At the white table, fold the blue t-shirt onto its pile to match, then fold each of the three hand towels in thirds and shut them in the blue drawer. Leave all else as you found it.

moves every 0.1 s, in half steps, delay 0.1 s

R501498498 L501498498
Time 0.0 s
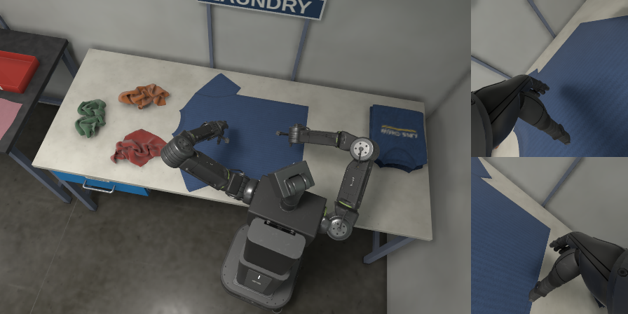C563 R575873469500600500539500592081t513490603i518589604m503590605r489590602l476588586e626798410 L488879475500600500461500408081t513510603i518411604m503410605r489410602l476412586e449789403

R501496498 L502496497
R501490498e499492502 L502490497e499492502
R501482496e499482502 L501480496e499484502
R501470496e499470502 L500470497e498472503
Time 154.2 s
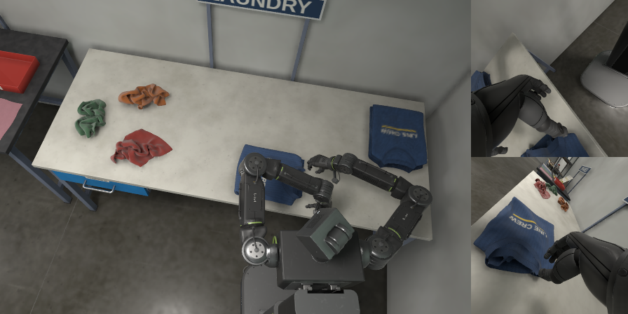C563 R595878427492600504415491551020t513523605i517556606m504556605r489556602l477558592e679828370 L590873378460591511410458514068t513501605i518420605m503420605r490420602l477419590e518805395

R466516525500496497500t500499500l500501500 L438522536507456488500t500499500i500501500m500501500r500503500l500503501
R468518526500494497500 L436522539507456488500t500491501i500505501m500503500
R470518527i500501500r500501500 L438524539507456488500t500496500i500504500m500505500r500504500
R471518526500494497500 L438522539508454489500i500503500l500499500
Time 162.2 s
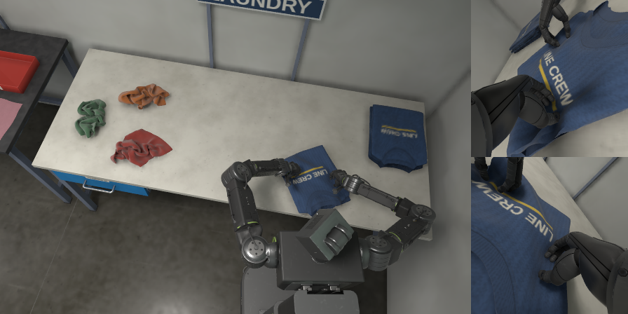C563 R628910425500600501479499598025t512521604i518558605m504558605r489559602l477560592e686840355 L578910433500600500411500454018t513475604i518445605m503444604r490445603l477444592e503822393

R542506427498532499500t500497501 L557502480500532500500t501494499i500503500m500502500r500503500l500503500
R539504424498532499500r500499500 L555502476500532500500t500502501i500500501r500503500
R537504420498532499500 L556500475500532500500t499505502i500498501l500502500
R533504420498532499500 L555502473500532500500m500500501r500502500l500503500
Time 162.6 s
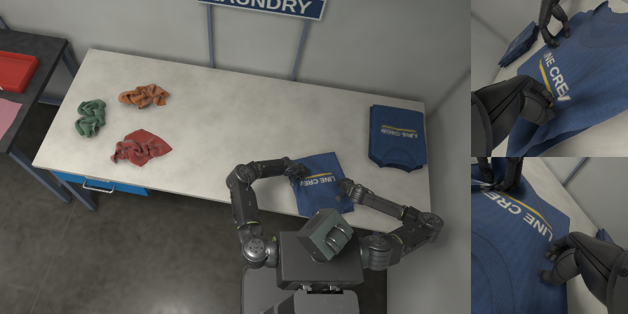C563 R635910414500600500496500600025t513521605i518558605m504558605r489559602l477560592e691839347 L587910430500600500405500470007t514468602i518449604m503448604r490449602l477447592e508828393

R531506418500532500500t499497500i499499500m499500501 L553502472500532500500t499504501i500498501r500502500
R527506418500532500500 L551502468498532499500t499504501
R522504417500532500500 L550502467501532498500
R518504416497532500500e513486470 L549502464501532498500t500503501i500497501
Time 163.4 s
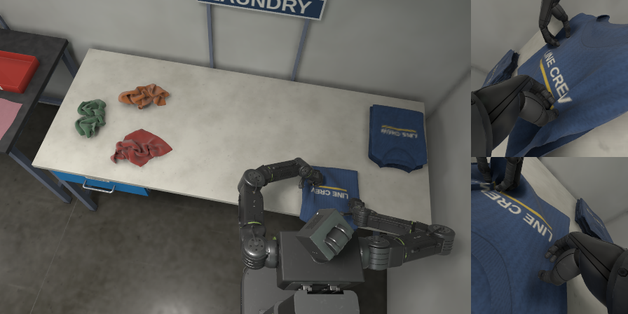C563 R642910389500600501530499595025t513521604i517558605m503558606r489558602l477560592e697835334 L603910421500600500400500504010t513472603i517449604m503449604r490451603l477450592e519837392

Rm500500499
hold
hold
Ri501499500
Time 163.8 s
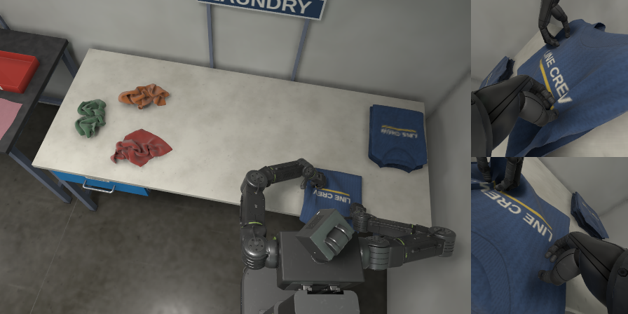C563 R643910385500600500535500594025t513521604i517558605m503558605r489558602l477560592e697835332 L605910419500600500401500510010t513472603i517449604m503449604r490452602l477450592e522838392

Ri501499501
Rm501500501
R500494497 L500492497e500488503
R500478497 L498476499
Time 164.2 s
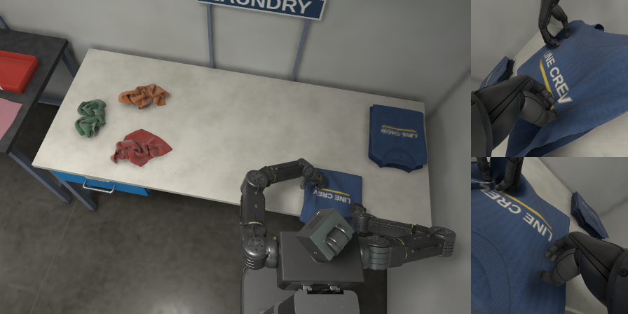C563 R643910384500600500535500594025t513521604i518558606m504558605r489558602l477560592e697835332 L605910419500600500401500511010t513472603i517449604m503449604r490452602l477450592e522838392

R500462500 L498460499
R499450502i499500500 L498450499m500499501l500501500
R500446507503500500500t500498500i499503500m499502500r500503500l500502500 L495446496498492499500t500502500i500499500m500499500r500499500l500499500
R501450516507498498500t500502500i500501500m499500500r500501500l501500500 L490448490500478497500t500501500m500499500r500497500l500497500
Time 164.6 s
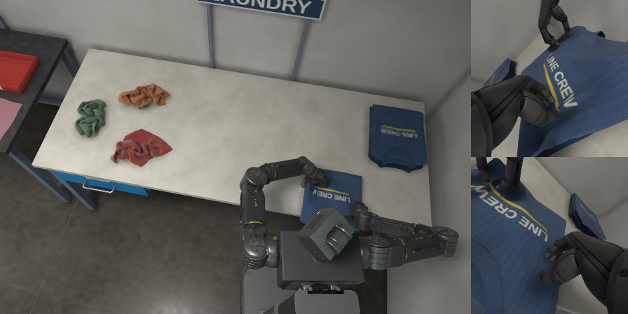C563 R643904385500600500535500594027t512518605i518557606m504558606r489558602l477560592e698833331 L605905419500600500401500511015t513474604i517446605m503448605r490452602l477450592e521834393

R505452524510496497500t500498500i500504500m500504500r500504500l500504500 L486452485501466496500t500506500i500495500m500493500r500489500l499490500
R504454528511494496500t500502500i500501500m500501500r501500500l500499500 L484454481502458494500i500494501r500491500l500494500
R504454531511494496500t500496500i500505500m500505500r500504500l500505500 L486454479500456493500t500506500i500494500m500494500r500491500l500492500e470424507
R504456531511494496500t501500500i500501500m500501500r500501500l500499500 L484454478500456493500m500496500l501495500e468442503
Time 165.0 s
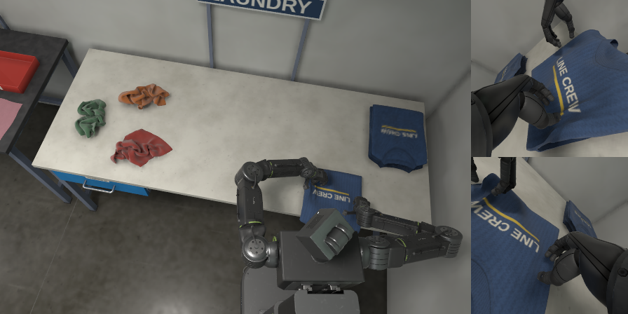C563 R644896389502600505533495594031t512518605i518561606m503561606r490561602l477563592e699829330 L603896417502600502401502489027t513480604i517440605m503441605r490441602l476442592e515822395

R504456531514494495500t500495500i500504500m500504500r500504500l500505500 L484454478499458492500t500505500i500496500m500496500r500495500l501493500
R504456531514494495500t500499500i500501500m500501500r500501500l500501500 L484456478499458492500t500503500
R504456531514494495500t500495500i500504500m500504500r500504500l500505500 L486456479500456493500t500506500i500495500m500495500r500495500l500494500
R504456531512494497500t500495500i500504500m500504500r500504500l500505500 L486456479500456493500t500506500i500495500m500495500r500494500l500494500
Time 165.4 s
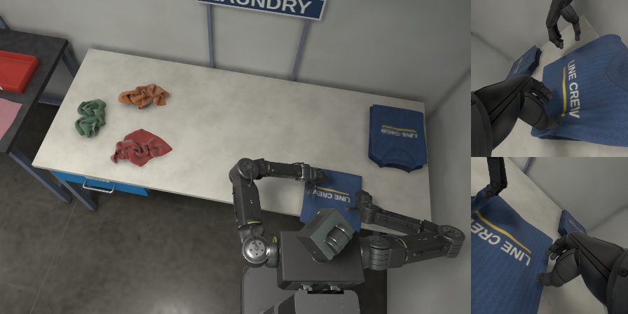C563 R645890394504599511530488595037t512515605i518564606m503564606r490564602l477566592e699827330 L601890414505600502405506470035t513484604i517437605m503437605r490437603l477435592e510817395

R503464522510494497500r500504500l500504500 L489462484502464494500m500496500
R502476514507496498500 L493476492501476496500
L495488496
hold
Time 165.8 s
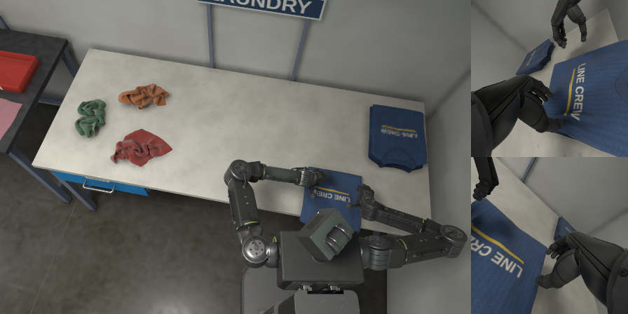C563 R646885398505599516527483595045t512510605i518568606m503568606r490568602l477570592e700825330 L600885412508600504413509452044t513489604i517432605m503432605r490431603l477430592e505819394

hold
hold
B499500500
B493498497
B482494493
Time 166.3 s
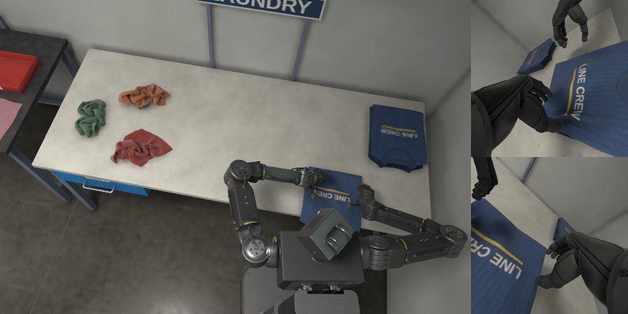C563 R646885398505599517527483595045t512510605i518568606m503568606r490568602l477570592e700825330 L600885412508600504413509451045t513490604i517432605m503432605r490431603l477430592e505820394

B470490488
B459487483
B450484479
B442481477
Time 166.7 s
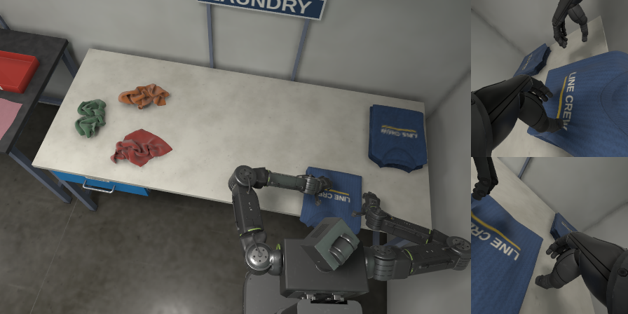C563 R652885385505599516530483594045t512510605i518568606m503568606r490568602l477570592e704824314 L607885400508600504411509454045t513490604i517432605m503432605r490431603l477430592e511819385

B438480475
B436480474
B437481474
B440481476
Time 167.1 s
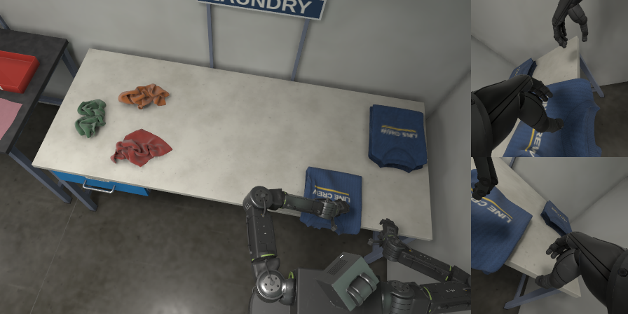C563 R666885353506599516536483591045t512510605i518568606m503568606r490568602l477570592e712825280 L622885372508600503408509461045t513490604i517432605m503432605r490431603l477430592e525819364

B446483478
B454485481
B463488485
B475492490
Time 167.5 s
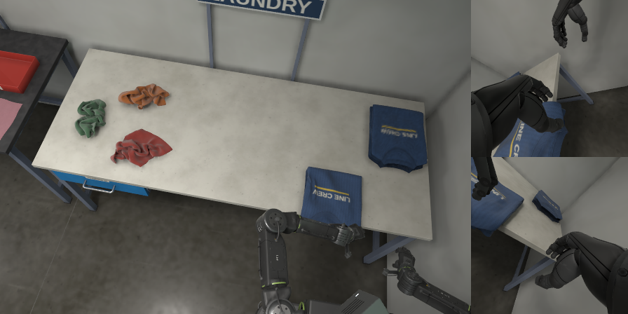C563 R675884324507598516542483589045t512510605i518568606m503568606r490568602l477570592e717825248 L633884345508600503406509467045t513490604i517432605m503432605r490431603l477430592e535820344

B487496495
hold
hold
hold
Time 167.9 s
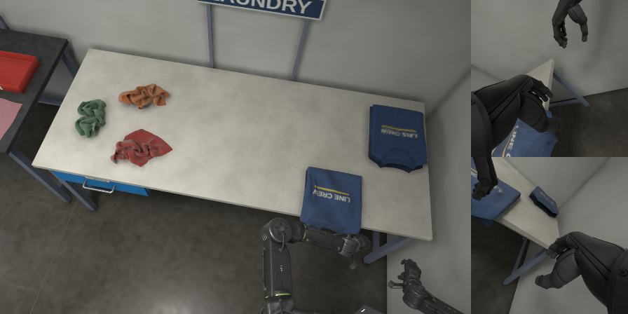C563 R678884315508598516544483588045t512510605i518568606m503568606r490568602l477570592e718825238 L635884337508600503405509469045t513490604i517432605m503432605r490431603l477430592e538820337

hold
hold
hold
hold
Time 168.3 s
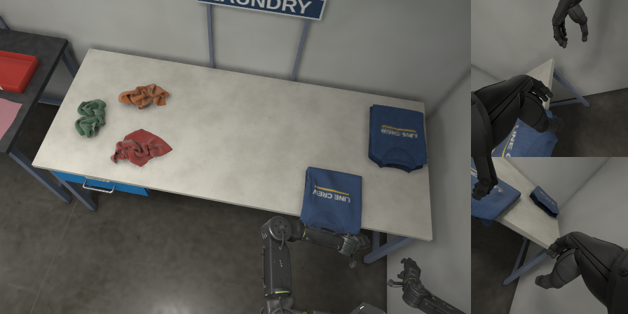C563 R678885315508598515544483588045t512510605i518568606m503568606r490568602l477570592e718825238 L636884338508600503405509469045t513490604i517432605m503432605r490431603l477430592e538819337

hold
R481508508510494497500t500498500i500503500m500503500r500503500l500502500 L478508503509490492500t500502500i500497500m500497500r500498500l500498500
R465516516522490494500i500502500m500502500r500502500 L458516506516482482500
R449524525530484493500t500496500i500505500m500504500r500504500l501502500 L438524509524474475500t500504500i500496500m500495500r500496500l500497500
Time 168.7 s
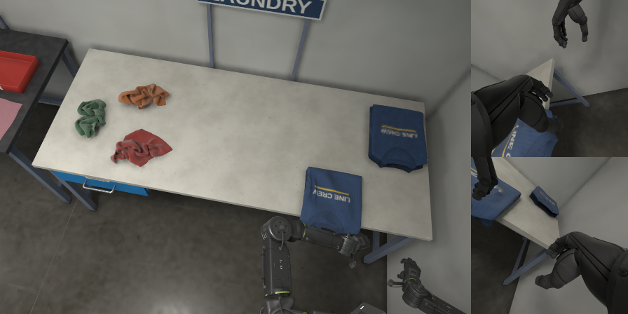C563 R677885316508598516543482588046t512510605i518568606m503569606r490569602l477571592e718825238 L635885338509600503406509468046t513490604i517432605m503432605r490431603l477429592e538820337

R443526530533482492500t500498500i500502500r500502500l500502500 L433526513526470469500t500502500i500498500m500498500r500498500
R442528531534482491500t500495500i500505500m500505500r500505500l500503500 L430528513527468470500t500505500i500496500m500496500r500495500l500496499
R443528530536482492500 L433530513528468469500t500502500i500498500m500499500r500498500l500499500
R444528528536482492500t501495500i500505500m500505500r500505500l500505498 L433530513528468469500t500506500i500495500m500495500r500495500l500496498e421594441
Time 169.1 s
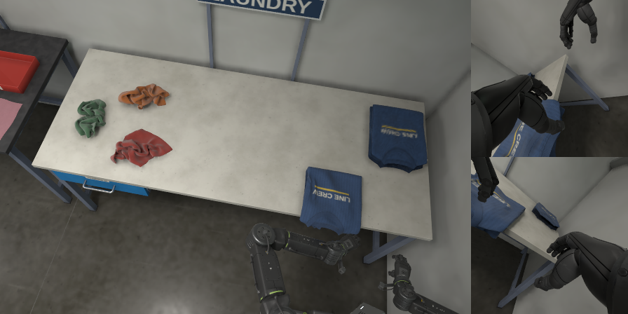C563 R670889321510594533534466587054t512506605i518573606m503573606r490573602l477575592e716834243 L626889340521596518414527457053t513494604i518428605m503427605r490427603l477425592e524835333

R444528528535482494500t501496500i500504500r500504500 L433530513528468469500t500502500i500498500m500498500r500499500l500499499e428588436
R443530530535482494500t500495500i500504500m500504500r500504500l500506498 L432530511527468470500t500506500i500495500m500494500r500495500l500495498e435580434
R443530530535482494500t500496499i500504499m500504499r500504500l499505498 L432530511527468470500t500502500i500498500m500498500r500498500l500499500e443576430
R443530530534482491500t500496499i500504499m500504499r500504500l499505498 L433532513527468470500t500506500i500494500m500494500r500494499l500497499e448568429
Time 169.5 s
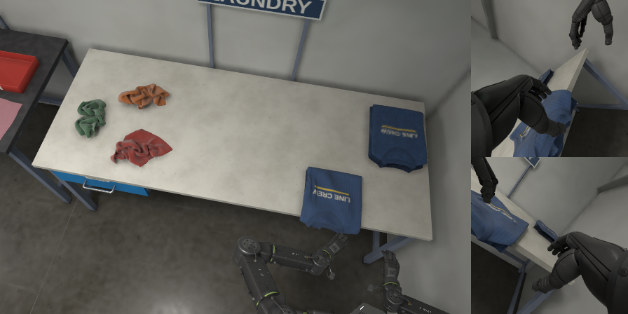C563 R661893326509585551525448582066t513500605i518579606m503578606r490579602l477578591e713844247 L616893343531588537429547448062t513498604i518423605m503423605r490423603l477422590e512849324

R444530528534482491500t500496500i500504500m500504500r500504500l499504498 L433532513528468469500t500502500i500498500m500498500r500498499e457562431
R446530529534482491500t500496500i500504500m500504500r500504500l500504498 L434532511528468469500t500505500i500495500m500495500r500494500l500495498
R444530531535480494500t500499500i500501500m500501500r500501500l500502499 L433532513527468470500t500502500i500498500m500498500r500498500l500497499
R444530531535480494500t500497500i500503500m500504500r500504500l500505498 L436532512527468470500t500505500i500495499m500495500r500495500l500495498
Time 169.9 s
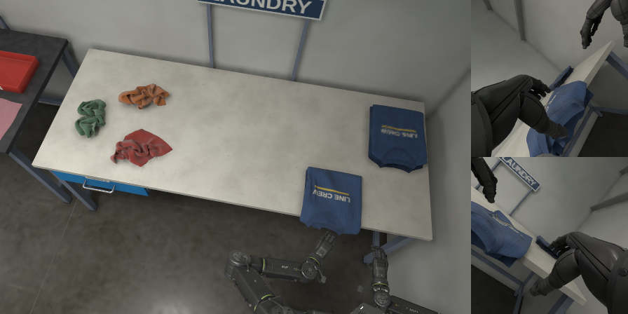C563 R652898332507573567514432572076t512495604i518584605m503583605r490584602l477582589e707853251 L606898346537575555447565446072t512503604i518418606m503418605r489418602l477418589e504859313

R444530531535482494500i500502500m500503500r500503500e459546534 L436534512527468470500t500502500i500498500m500498500r500498500l500498499
R446530529534482491500t500495499i500504499m500505500r500505500l500504498 L436532512529468472500t500505499i500495499m500494500r500495500l500496498
R448528529532482491500 L440532510528470473500r500496500e505544446
R462520521524486495500 L457522508520478480500e505536456
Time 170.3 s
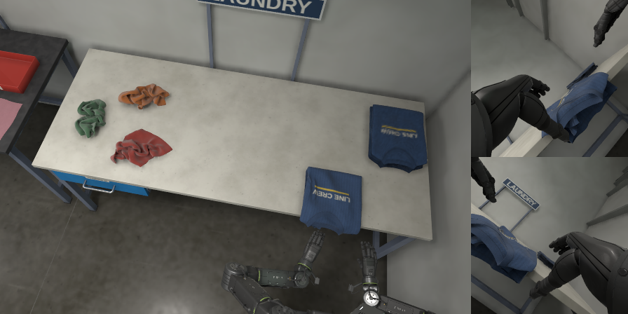C563 R643902338502559581504419559081t512491604i518588605m503587605r489588603l477586587e700862256 L596902349536560571468580449081t512508604i518413605m503413605r489413602l477414587e502866304

L476512502
hold
hold
hold
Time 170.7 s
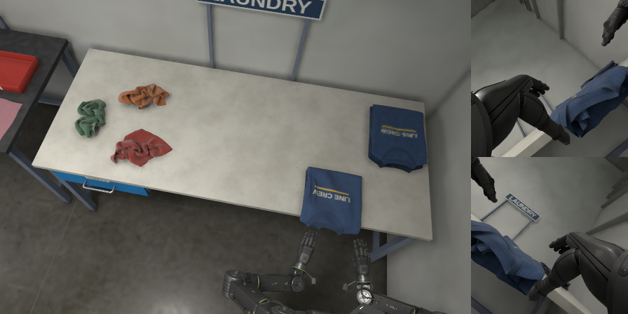C563 R638905341498550586499414550081t512490603i518587605m503589605r489590602l477588586e696865259 L590905350534550579480586454081t512510603i518411604m503410605r489410602l477412586e502870299

hold
hold
hold
R501498498
L501498498
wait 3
R500500500 L498500499
R500506500e500508500 L498506499e502508501
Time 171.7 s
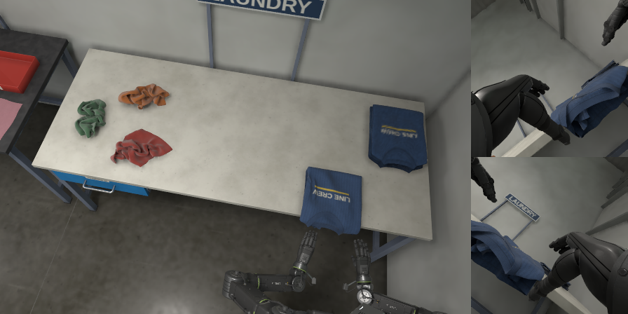C563 R638905341498550586499414550081t512490603i518587605m503589605r489590602l477588586e696865259 L590905350534550579480586454081t512510603i518411604m503410605r489410602l477412586e503870299

R498518499e500520500 L498518499e502520501
R500534497e500536500 L498534499e502536501
R500550497e497550500 L500548497e503550500
R500564497e494560501 L500562497e506558499
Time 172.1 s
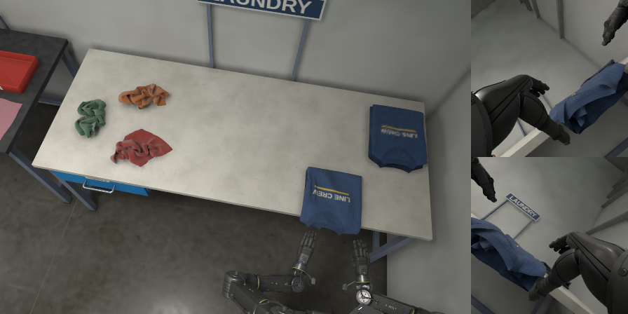C563 R638908341498550586499414550081t512490603i518587605m503589605r489590602l477588586e696867259 L590908350534550579480586454081t512510603i518411604m503410605r489410602l477412586e503873299

R498566499e494562501 L501566498e506562499
R498564499e496562502 L500566500e506562499
R498560499e497560500 L498562499e503560500
R500558497e499558502 L498558499e503558500
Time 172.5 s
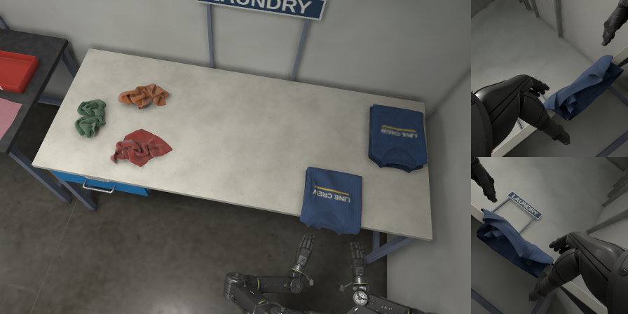C563 R638919341498550586499414550081t512490603i518587605m503589605r489590602l477588586e696877259 L590919350534550579480586454081t512510603i518411604m503410605r489410602l477412586e503882298

R500554497e500556500 L500552497e500556500
R501554498e500556500 L500554497e502556501
R500554500e500556500 L500554497e502556501
R500552500e500556500 L498554499e502556501
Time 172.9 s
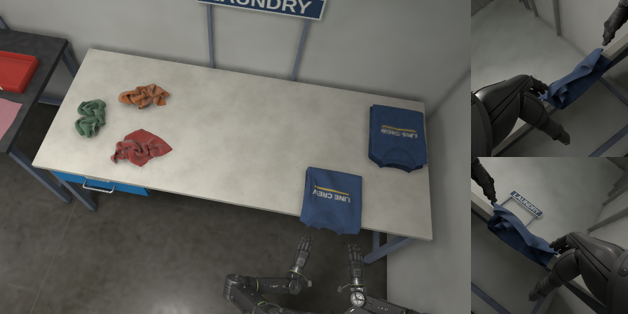C563 R638928341498550586499414550081t512490603i518587605m503589605r489590602l477588586e696886259 L590928350534550579480586454081t512510603i518411604m503410605r489410602l477412586e503891298

R498554499e499556502 L500554500e502556501
R498554499e499556502 L500554500e502556501
R500554497e499556502 L498552499e502556501
R500546497e503552500 L500546497e499554502
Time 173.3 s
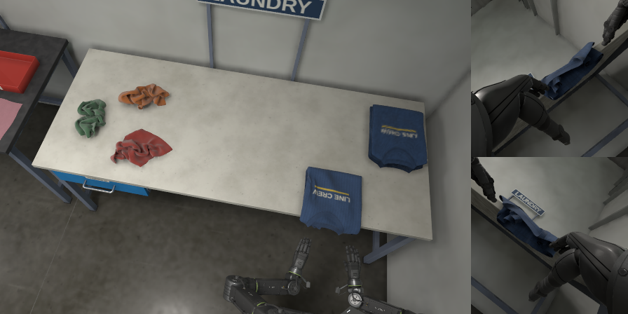C563 R638937341498550586499414550081t512490603i518587605m503589605r489590602l477588586e696895259 L590937350534550579480586454081t512510603i518411604m503410605r489410602l477412586e503900298

R500534497e506544499 L500534497e496546502
hold
R500508500501500498500
hold
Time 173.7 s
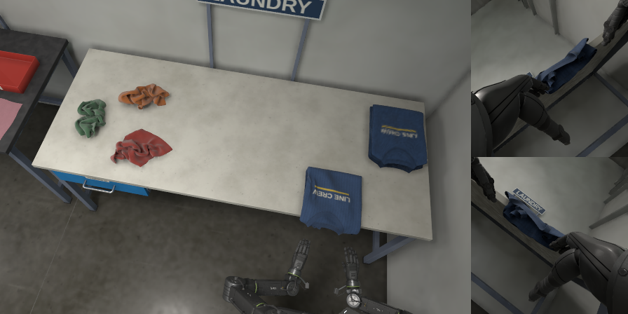C563 R638942341498550586500414550081t512490603i518587605m503589605r489590602l477588586e696902259 L590942350534550579480586454081t512510603i518411604m503410605r489410602l477412586e503908299

hold
hold
R501486506513500500500e492510497 L504488505513500492500e510510493
R500472513527500500500e485518494 L509474512527498488500e517520488
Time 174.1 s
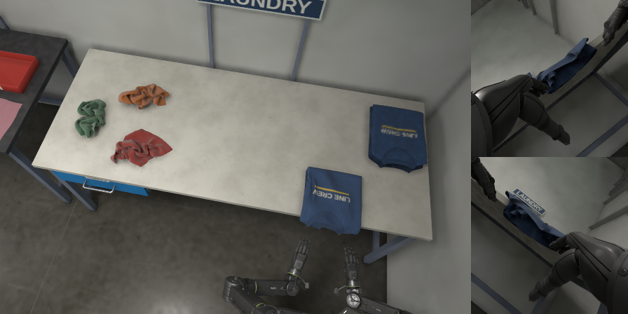C563 R638942341498549587499413549081t512490603i518587605m503589605r489590602l477588586e696903259 L590942350534549580481587455081t512510603i518411604m503410605r489410602l477412586e503908299

R501462518537500500500e479526492 L514462515536498485500e526526482
R501458518543500499500e473528492 L515458516540500483500e529528482
R503456520544500501500e471530496 L517458518540500483500e535528484
R502456521544500501500e467530500 L517458518542500481500e538526486
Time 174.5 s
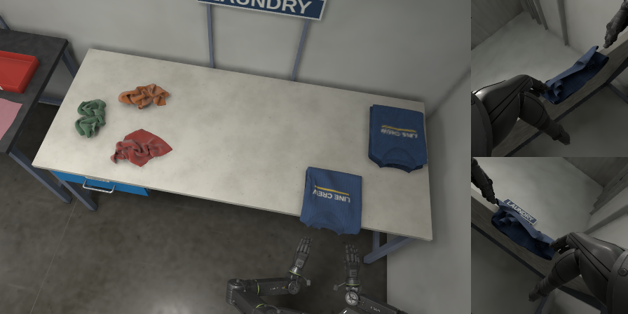C563 R639935344498529596499404529081t512490603i518587605m503589605r489590603l477588586e693907257 L593935353537529588489596474081t512511603i518411604m503410605r489410602l477412586e507912296

R502456521544500501500e464530505 L516458519540500483500e543526489
R500456523544500501500e461528508 L516458519540500483500e546524492
R502458521544500501500e459528512 L516458519540500483500e551522495
R502460524543500499500e458526516 L517460520539500482500e553520499
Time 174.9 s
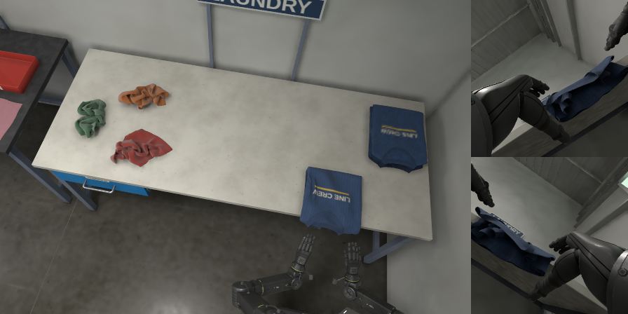C563 R639928348498508600500400508081t512490603i518587605m503589605r489590603l477588586e688910258 L595928356539508592497600493081t512511603i518411604m503410605r489410602l477412586e512915295

R503470530532500501500e460524517 L515470526530500487500e548516499
R505482536e464520515 L512482537e541514498
R508492543507500500500e468516513 L509492544e534510498
R510496547e469514514 L508496546e533508500
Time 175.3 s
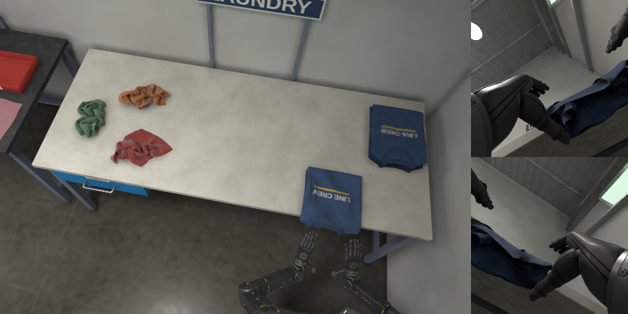C563 R640923354498491600500400491081t512490603i518587605m503589605r489590603l477588586e681915261 L598923362539490592504600509081t512511603i518411604m503410605r489410602l477412586e521918294

R510498547 L510498547
R510498547 L510498547
R510498547 L510498547
R510498547 L509496549
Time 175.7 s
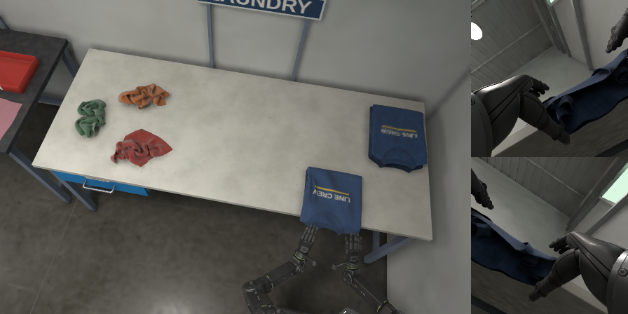C563 R641923361498491600500400491081t512490603i518587605m503589605r489590603l477588586e678916263 L599923369539490592504600509081t512511603i518411604m503410605r489410602l477412586e525919296

R511498548 L509496549
R509498544 L508496546
R506498532 L506498532
hold
